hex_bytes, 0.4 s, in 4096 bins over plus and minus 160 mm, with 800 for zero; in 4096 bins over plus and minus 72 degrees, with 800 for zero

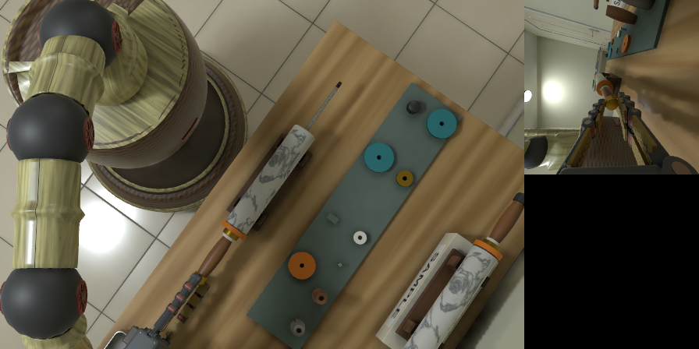R -141 1286 -102, 57 21 79, 7 95 -29, 27. Base. Camera 1352, -1 100 9, 100 1 0

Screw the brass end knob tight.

8068088007FB807BEAB88800800800
